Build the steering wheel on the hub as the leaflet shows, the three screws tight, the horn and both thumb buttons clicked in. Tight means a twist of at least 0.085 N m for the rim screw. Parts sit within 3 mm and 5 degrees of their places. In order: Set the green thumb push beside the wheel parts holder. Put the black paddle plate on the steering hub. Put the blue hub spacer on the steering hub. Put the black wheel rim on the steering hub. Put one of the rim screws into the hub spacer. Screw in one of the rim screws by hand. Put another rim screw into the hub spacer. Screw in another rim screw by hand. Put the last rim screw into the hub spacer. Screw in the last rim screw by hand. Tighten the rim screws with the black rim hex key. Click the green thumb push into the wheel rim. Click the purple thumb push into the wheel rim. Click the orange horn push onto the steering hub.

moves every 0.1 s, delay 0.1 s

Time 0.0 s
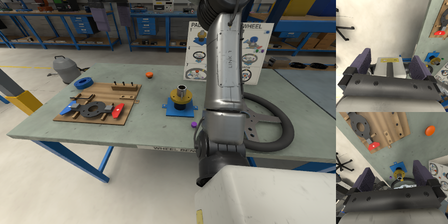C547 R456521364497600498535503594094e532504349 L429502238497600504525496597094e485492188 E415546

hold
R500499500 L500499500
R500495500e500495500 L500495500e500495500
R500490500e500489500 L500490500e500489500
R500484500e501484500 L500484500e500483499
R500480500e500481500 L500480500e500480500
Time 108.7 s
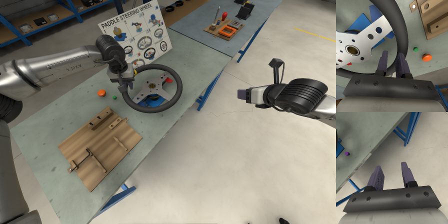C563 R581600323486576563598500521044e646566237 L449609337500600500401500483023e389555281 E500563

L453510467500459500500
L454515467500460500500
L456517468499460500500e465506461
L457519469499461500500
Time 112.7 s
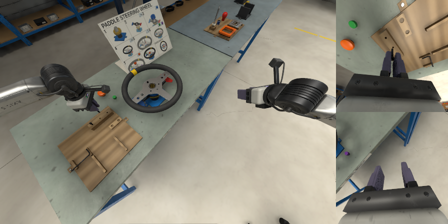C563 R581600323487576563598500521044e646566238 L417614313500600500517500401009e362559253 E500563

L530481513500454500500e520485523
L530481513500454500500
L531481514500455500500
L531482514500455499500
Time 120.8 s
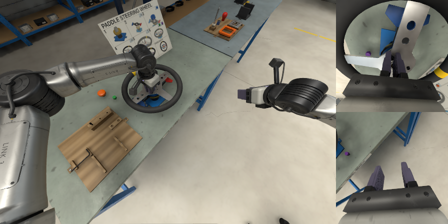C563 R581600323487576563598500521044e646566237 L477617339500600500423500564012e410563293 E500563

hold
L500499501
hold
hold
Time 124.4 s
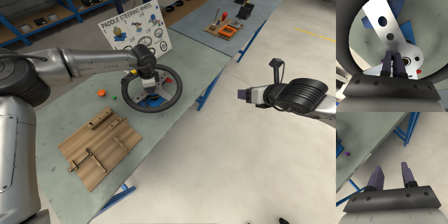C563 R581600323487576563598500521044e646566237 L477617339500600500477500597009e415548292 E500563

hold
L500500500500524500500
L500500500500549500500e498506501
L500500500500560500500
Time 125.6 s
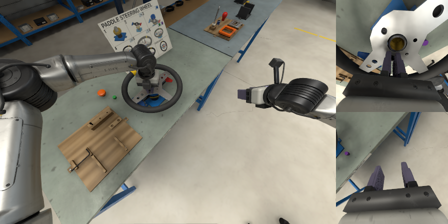C563 R581600323487576563598500521044e646566238 L477617339500600500599500483009e412555293 E500563

L501501501500561500500e499504500
L501501501500561500500
L501501501500560500500
L501501500500560499500
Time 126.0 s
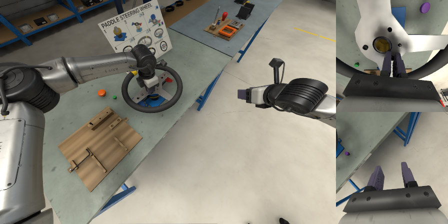C563 R581600323487576563598500521044e646566238 L477617339499600500550500413009e412557293 E500563

L501501500500560499500
L501501500500561500500e499503500
L501501500500561500500
L501501500500561500500
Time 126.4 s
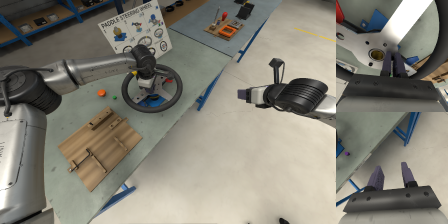C563 R581600323487576563598500521044e646566237 L477617339500600500466500406009e411560293 E500563

L501501500500560500500
L501501500500560500500
L501501499499561500500
L501501499499561500500e502501501
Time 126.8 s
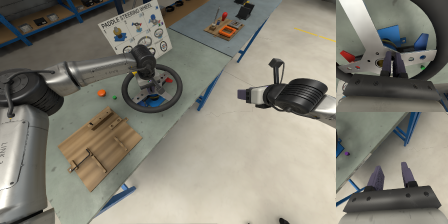C563 R581600323487576563598500521044e646566237 L477617340500600500406500466009e410562293 E500563

L501501499500561500500
L501501499500561500500
L501501499500556500510
L500501499500536500500
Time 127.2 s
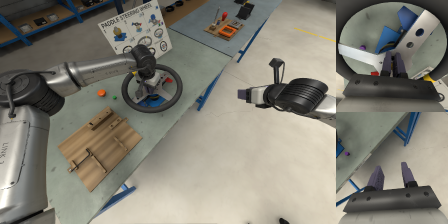C563 R581600323487576563598500521044e646566237 L477617339500600500413500550009e410562293 E500563

L500501499500514500500
hold
hold
L500500500500500500500
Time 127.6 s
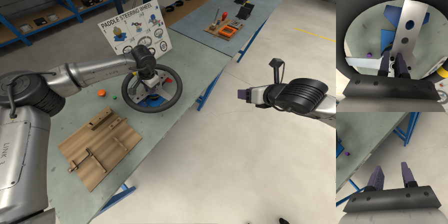C563 R581600323487576563598500521044e646566237 L477618339500600500426500568019e410563293 E500563

hold
hold
hold
L500500500500476500500
L500499501500451500500
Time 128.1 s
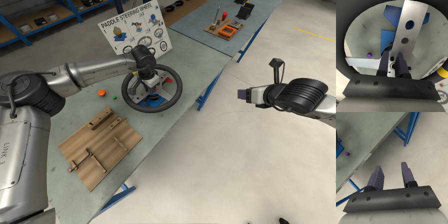C563 R581600323487576563598500521044e646566237 L477617339500600500425500566019e410563293 E500563

L501499501500440500500e502493500
L501500500500440500500
L500500500500440500500
L499500500500439500500
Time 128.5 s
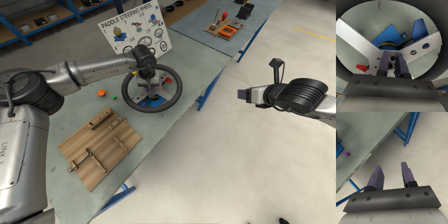C563 R581600323487576563598500521044e646566237 L478617339500600500401500487019e411561293 E500563

L499500500500439500500
L500500500500440500500
L500500500500440500500e500494499
L500500500500439500500
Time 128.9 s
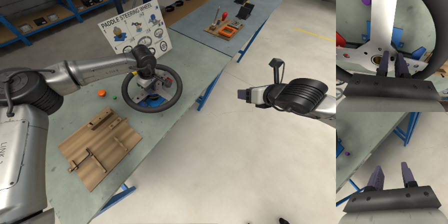C563 R581600323487576563598500521044e646566237 L477617340500600500447500415019e411561293 E500563

L500500500500439500500
L500500500500439500500
L500499500500439500500
L500499500500440500500e501492499
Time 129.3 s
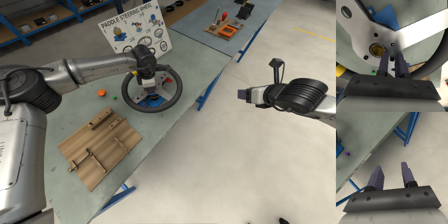C563 R581600323487576563598500521044e646566237 L477617340500600500531500405019e411559293 E500563

L500500500501440500500
L500500500501440500500
L500500500500439500500
L500500500500439500500
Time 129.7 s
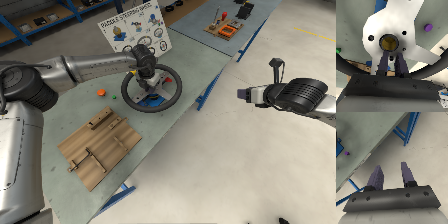C563 R581600323487576563598500521044e646566237 L477617339500600500593500463019e412556293 E500563

L500500500500440500500e502492499
L500500500500440500500
L500500500500439500500
L501499500500439500500
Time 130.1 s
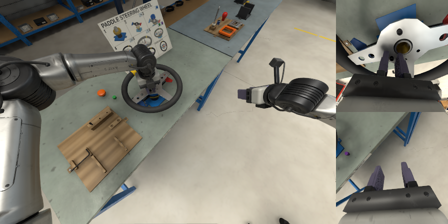C563 R581600323487576563598500521044e646566237 L477617340500600500588500547019e413553292 E500563

L500500500500440500500
L500500500500440500481e503490499
L500500500500440500500
L500499500500443500500
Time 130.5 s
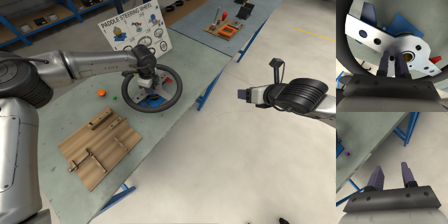C563 R581600323487576563598500521044e646566237 L477617340500600500520500598019e414551292 E500563

L500500500500463500500
hold
L500499500500498500500
hold
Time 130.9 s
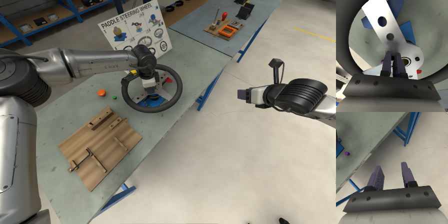C563 R581600323487576563598500521044e646566237 L477617339500600500477500597009e415548292 E500563

hold
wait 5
L500499500500524500500
L500499500500548500500
L500499500500560500500
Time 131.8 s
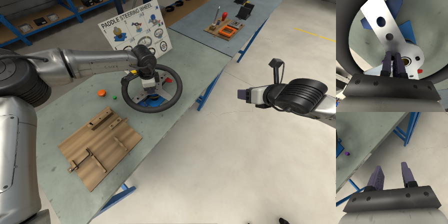C563 R581600323487576563598500521044e646566237 L477617339500600500489500599009e415549292 E500563

L500499500500560500500
L500499501500560500500e497506500
L500499501500560500500
L500499501500561500500
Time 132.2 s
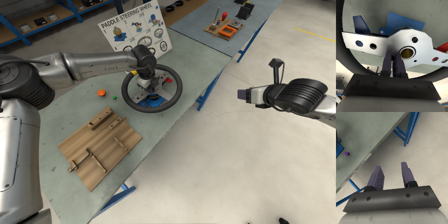C563 R581600323487576563598500521044e646566238 L477617339500600500568500573009e413552293 E500563

L500499501500561500500
L500499501500561500500
L501499501500560500500e499503500
L501499501500560500500
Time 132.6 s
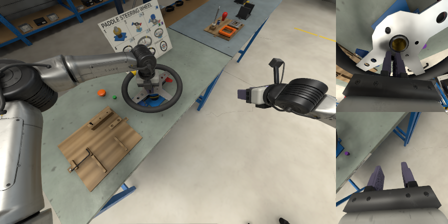C563 R581600323487576563598500521044e646566238 L477617339500600500600500494009e412556293 E500563

L501499501500560500500
L501499501500561499500
L501499501500561499500
L501499501500561500500
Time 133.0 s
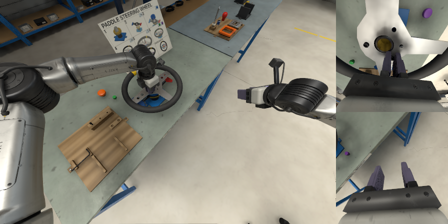C563 R581600323487576563598500521044e646566238 L477617339500600500560500420009e411558293 E500563

L501499501500560500500e500501500
L502499500500560500500
L502499500500561500500
L502499500500561500500
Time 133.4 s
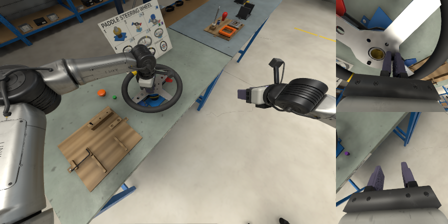C563 R581600323487576563598500521044e646566238 L477617339500600500477500403009e411559293 E500563

L501499500499561500500
L501499500499560500500
L501499500500560500500
L501499500500561500500e500501500
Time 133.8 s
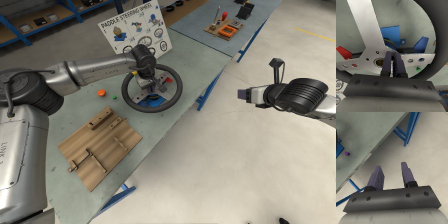C563 R581600323487576563598500521044e646566237 L477617340500600500410500455009e411562293 E500563

L501499500500561500500
L501499500499561500500
L501499500499556500510
L500499500500536500500
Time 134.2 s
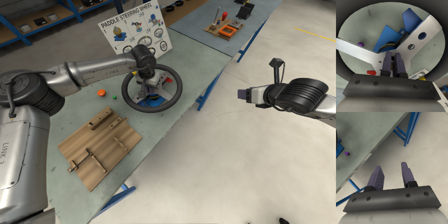C563 R581600323487576563598500521044e646566237 L477617340500600500409500540009e410563293 E500563

L500499500500514500500
hold
L500499500500500500500
hold
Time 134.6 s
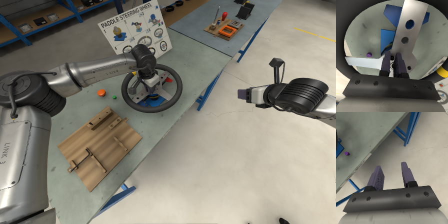C563 R581600323487576563598500521044e646566237 L477617340500600500426500567016e410563293 E500563

hold
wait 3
L500501500
hold
hold
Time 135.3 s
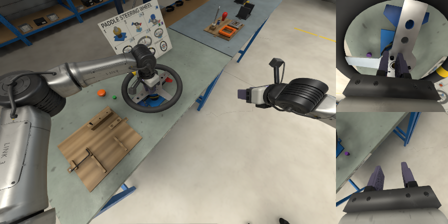C563 R581600323487576563598500521044e646566237 L477617340500600500426500567019e410563293 E500563

hold
L500500500500476500500
L500500500500452500500e501495500
L500500500500440500500
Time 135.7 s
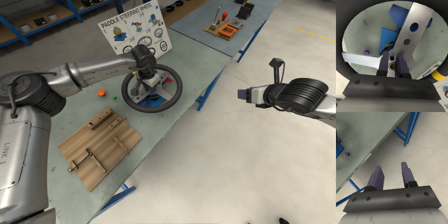C563 R581600323487576563598500521044e646566237 L477617340500600500413500549019e410564293 E500563

L500500500500439500500
L500500500500439500500
L500500500500440500500
L500500500500440500500e501495500
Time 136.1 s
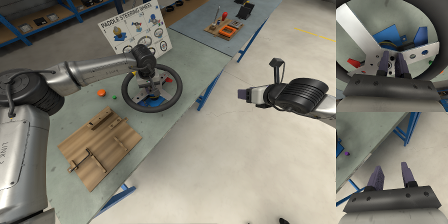C563 R581600323487576563598500521044e646566237 L477617340500600500406500465019e411562293 E500563

L500500500500440500500
L500499500500439500500
L500500500500439500500
L500500500501439500500e500493499
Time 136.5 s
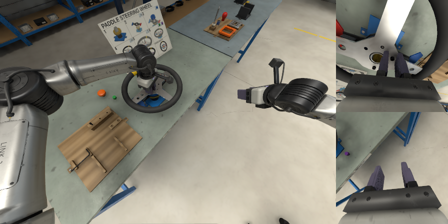C563 R581600323487576563598500521044e646566237 L477617340500600500467500406019e411561293 E500563

L500500500501439500500
L500500500500440500500
L500500500500440500500
L500500500500439500500
